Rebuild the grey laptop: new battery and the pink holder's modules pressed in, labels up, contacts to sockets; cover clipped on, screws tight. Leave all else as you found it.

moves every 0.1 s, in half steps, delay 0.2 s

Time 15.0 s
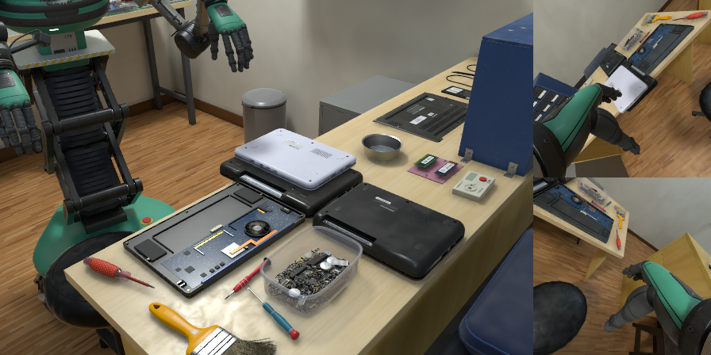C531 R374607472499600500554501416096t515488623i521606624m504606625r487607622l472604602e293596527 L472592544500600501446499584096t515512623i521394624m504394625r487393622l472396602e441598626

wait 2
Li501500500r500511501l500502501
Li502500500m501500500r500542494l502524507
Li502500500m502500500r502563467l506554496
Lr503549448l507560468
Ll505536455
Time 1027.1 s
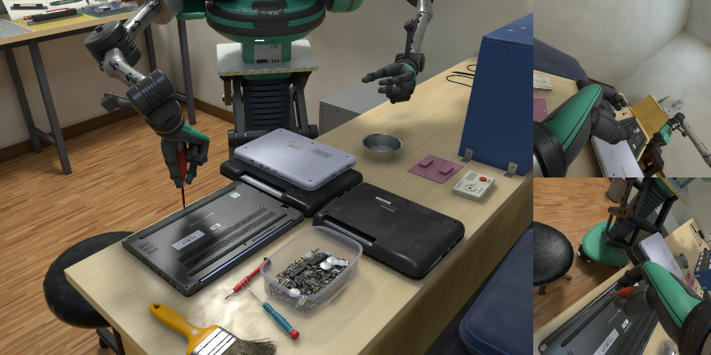C531 R455624455498599483535516592010t515533624i523558625m505556625r490543556l478542551e414572512 L558595508410500456456500590042t515482624i523425626m506425625r490460566l479461560e615562624

hold
hold
R503500500
hold
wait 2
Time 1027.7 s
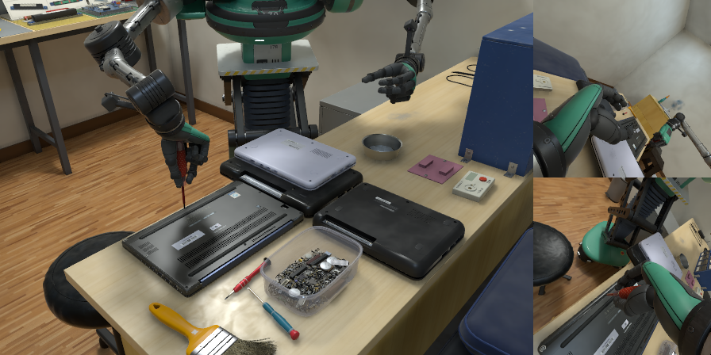C531 R455624455498599483535516592010t515533624i523558625m505556625r490543556l478542551e414573512 L558595508410500456456500590042t515482624i523425626m506425625r490460566l479461560e615562624

R498500499
hold
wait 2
R500502500500508500500
R500502497500522500500
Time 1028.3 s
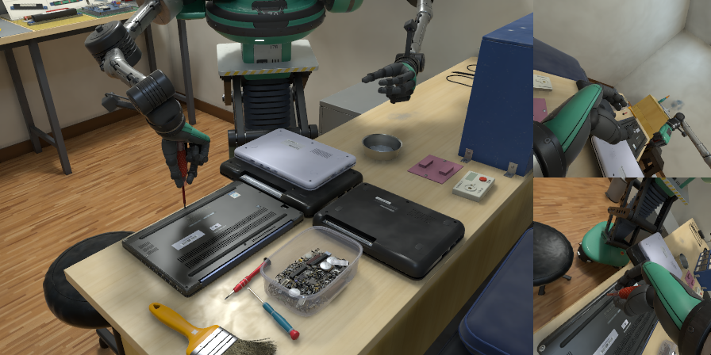C531 R455624455499599483535516592010t515533624i523559625m505556625r490543556l478542551e414572512 L558595509410500456456500590042t515482624i523425626m506425625r490460566l479461560e615562624

R500502497500540500500
R500504497500554500500
R500504497500566500500
R500504497500576500500
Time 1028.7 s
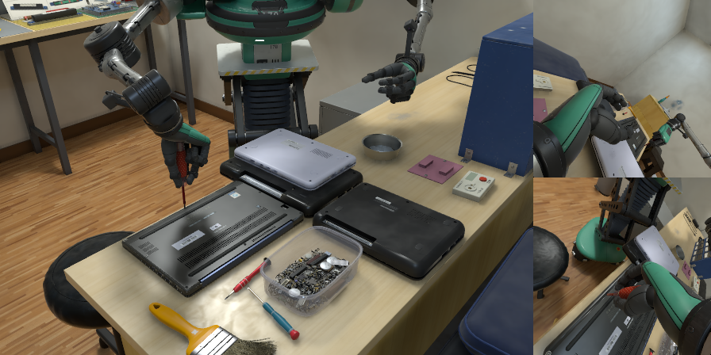C531 R455624455496599484549516586010t515533624i523559625m505556625r490543556l478542551e413573513 L558595509410500456456500590042t515482624i523425626m506425625r490460566l479461560e615562624

R498504499500580500500
R498504499501582498500
R498506499500576497500
R498506499500564500500
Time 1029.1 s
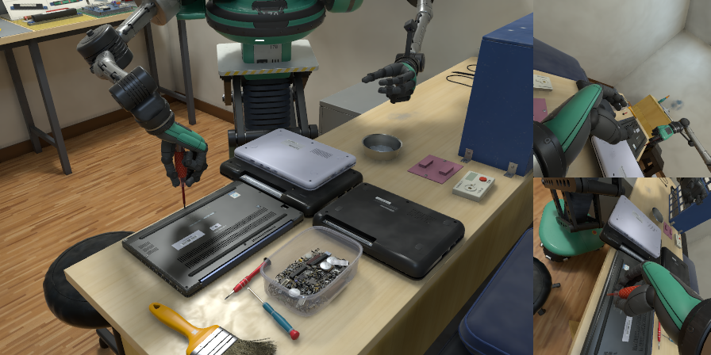C531 R455624454488599488585517550010t515533624i523558625m505556625r490543556l478542551e406576518 L558595509410500456456500590042t515482624i523425626m506425625r490460566l479461560e615562624

R499506502500544500500
R499506502500522500500
hold
hold
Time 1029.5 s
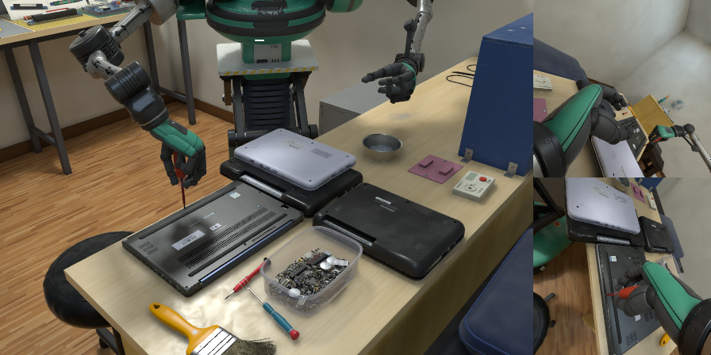C531 R455624454484599494598516507010t515533624i523558625m505556625r490543556l478542551e400578524 L558594509410500456456500590042t515482624i523425626m506425625r490460566l479461560e615562624

R499506502502502501500
R500506500502516501500
R498506499501532498500
R497504500501548498500
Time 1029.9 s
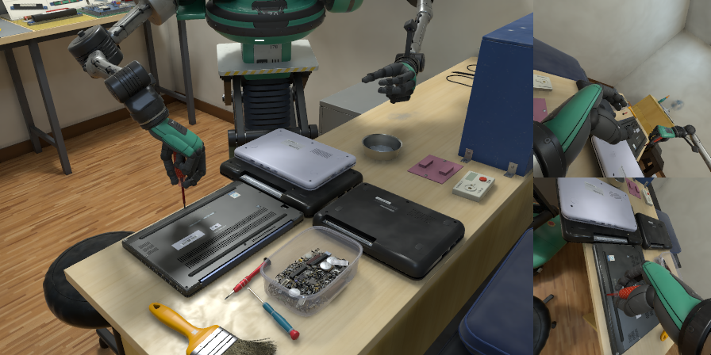C531 R455624454484599494599516504010t515533624i523558625m505556625r490543556l478542551e399578525 L558595509410500456456500590042t515482624i523425626m506425625r490460566l479461560e615562624

R497506500502562501500
R498506499502572501500
R498506499500576500500
R497506500500576500500
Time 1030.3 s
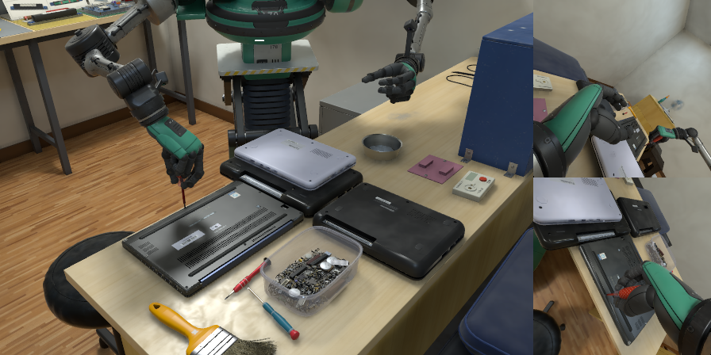C531 R454624454483599500594516472010t515533624i523558625m505556625r490543556l478542551e396578528 L558594509410500456456500590042t515482624i523425626m506425625r490460566l479461560e615562624

R497506500500576500500
R497506500500568500500
R498506499502558501500
R498506499502534501500
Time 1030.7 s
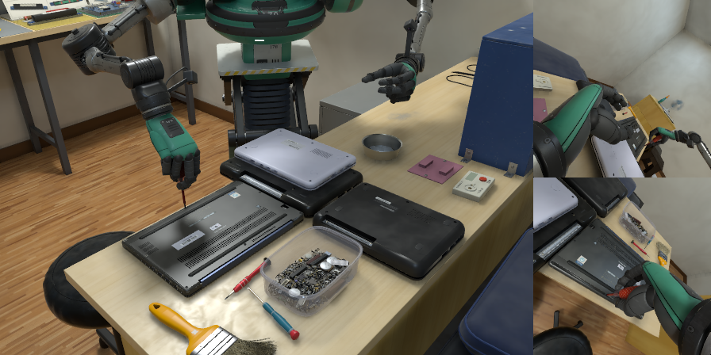C531 R454624454486599509566516426010t515533624i523558625m505556625r490543556l478542551e393579532 L558594509410500456456500590042t515482624i523425626m506425625r490460566l479461560e615562624

hold
R499506502500502500500
hold
hold
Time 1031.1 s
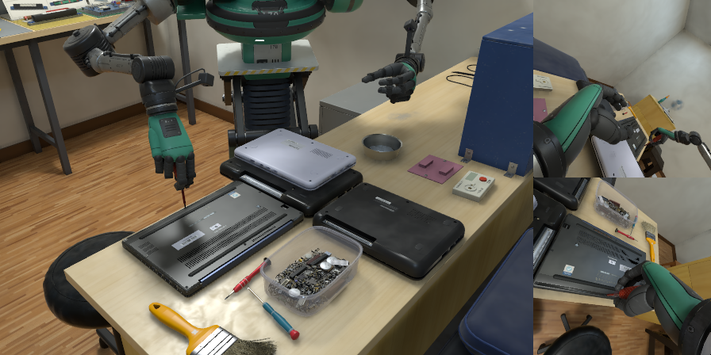C531 R454624454488599513544517412010t515533624i523558625m505556625r490543556l478542551e393579532 L558594509410500456456500590042t515482624i523425626m506425625r490460566l479461560e615562624

R500506500500502500500
R499506502502516501500
R499506502502530501500
R499506502500546500500
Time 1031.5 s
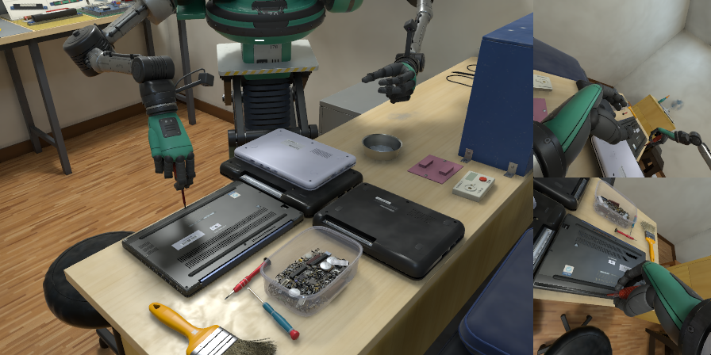C531 R454624454489599512543516411010t515533624i523558625m505556625r490543556l478542551e393580533 L558594509410500456456500590042t515482624i523425626m506425625r490460566l479461560e615562624

R497506503500560500500
R497506503502570501500
R497506503502578501500
R497506503502582501500t503516495
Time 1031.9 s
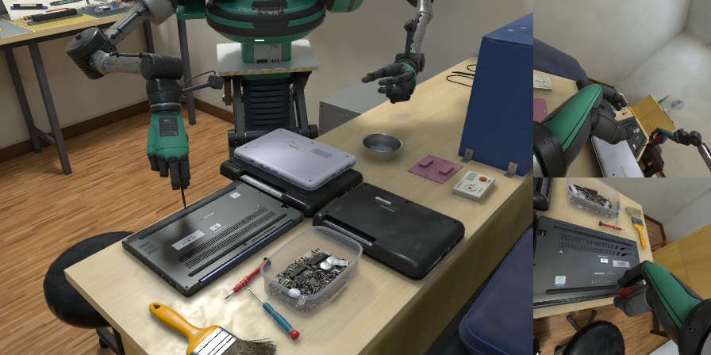C531 R454624454493599515513516402010t515533624i523558625m505556625r490543556l478542551e395581532 L558594509410500456456500590042t515482624i523425626m506425625r490460566l479461560e615562624

R497506503502580501500
R497504503502570501500
R497504503500558500500
R499504502500534500500
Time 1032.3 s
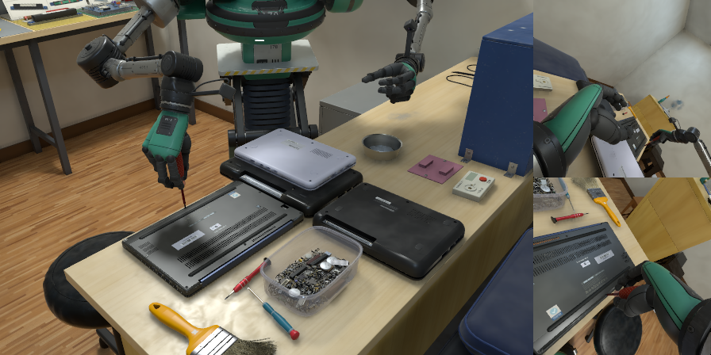C531 R453624454503599517459516410010t515533624i523558625m505556625r490543556l478542551e402586528 L558594509410500456456500590042t515482624i523425626m506425625r490460566l479461560e615562624

R499504502502512501500
R502504501502502501500
hold
hold
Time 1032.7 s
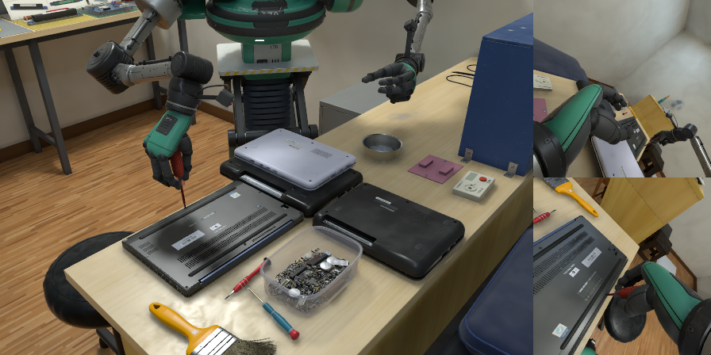C531 R453624455507599515436516425010t515533624i523558625m505556625r490543556l478542551e407588526 L558594509410500456456500590042t515482624i523425626m506425625r490460566l479461560e615562624

R500496500
R500490500502492501500
R503490500500456500500
R503494500500418500500
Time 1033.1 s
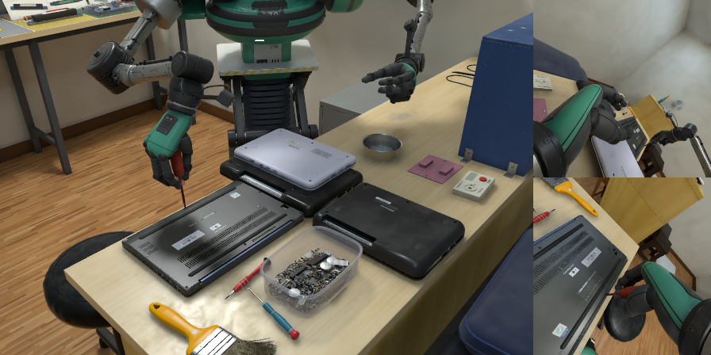C531 R453624455507599516436516425010t515533624i523559625m505556625r490543556l478542551e407588526 L558595509410500456456500590042t515482624i523425626m506425625r490460566l479461560e615562624

R503498500500398500500
R503498500500394500500e449468525
R504498501500392500500
R504498501498392499500
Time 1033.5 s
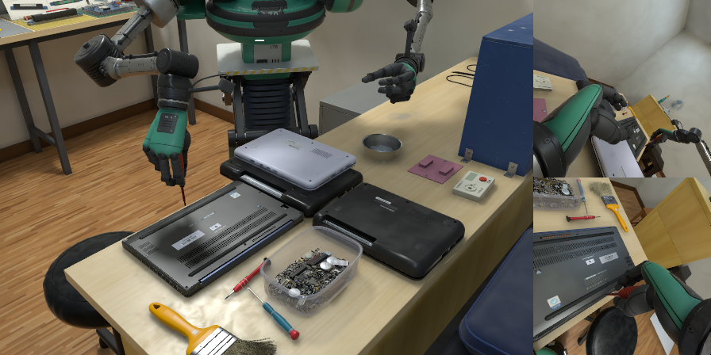C531 R453623455497598518488517402010t515533624i523559625m505556625r490543556l478542551e400585530 L558594509410500456456500590042t515482624i523425626m506425625r490460566l479461560e615562624

R504498501500394497500
R504498501500394497500
R504498501498394499500
R503498503498392499500
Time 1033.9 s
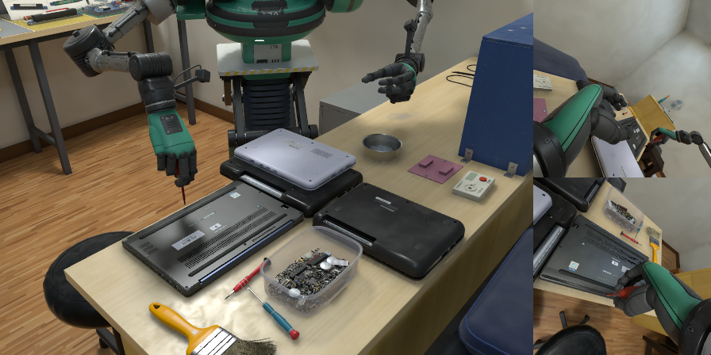C531 R454623455485598511560518422010t515533624i523559625m505556625r490543556l478542551e393580532 L558594509410500456456500590042t515482624i523425626m506425625r490460566l479461560e615562624

R502500504500392500500
R503498503501394498500
R503498503501394498500
R500498503500394500500
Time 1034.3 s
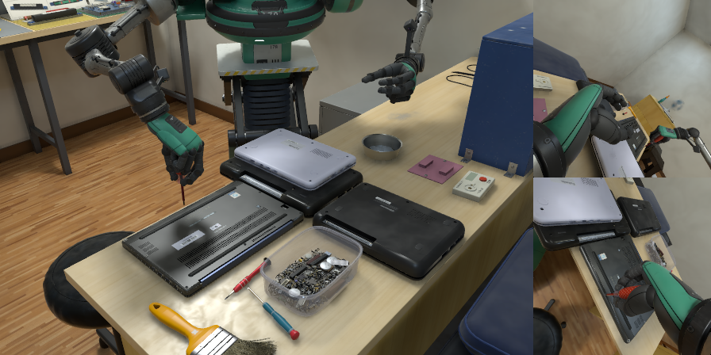C531 R454623455482598497598517486010t515533624i523559625m505556625r490543556l478542551e396578528 L558594508410500456456500590042t515482624i523425626m506425625r490460566l479461560e615562624

R500500503500394500500
R497500503500394500500
R497502503500392500500
R497502503499400502500e539472465
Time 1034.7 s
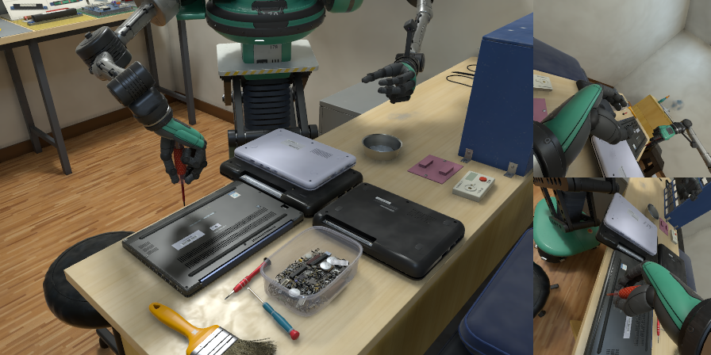C531 R455623455490599486579516558010t515533624i524559625m505556625r490543556l478542551e406577519 L558594508410500456456500590042t515482624i523425626m506425625r490460566l479461560e615562624

R499500502499438502500
R498498499502476501500
R500500500502496501500
hold
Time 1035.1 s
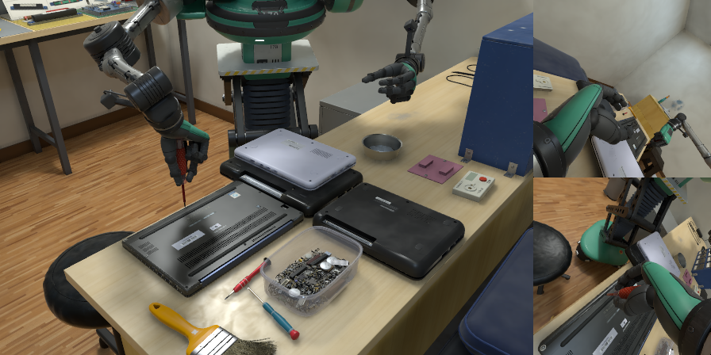C531 R455623455500598482535517592010t515533624i524559625m505556625r490543556l478542551e413573513 L558595508410500456456500590042t515482624i523425626m506425625r490460566l479461560e615562624

R499500502
hold
R499502502
R497506500
R497506500
